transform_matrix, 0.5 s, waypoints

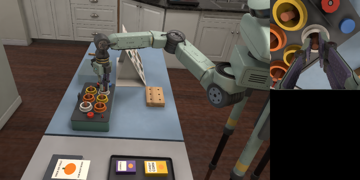R 796 -87 102, 0 0 -100, -52 -86 0, 14. Base. Camera 447 785 710, 17 -82 -55, -97 -23 5
matrix: 0.856 -0.518 -0.005 0.796 -0.518 -0.856 0.001 -0.087 -0.005 0.001 -1.000 0.102; gripper: 0.014
base: 0.000 0.000 0.000

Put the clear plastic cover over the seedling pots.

matrix: 0.860 -0.510 0.004 0.796 -0.510 -0.860 -0.003 -0.089 0.005 0.000 -1.000 0.120; gripper: 0.021
base: 0.000 0.000 0.001
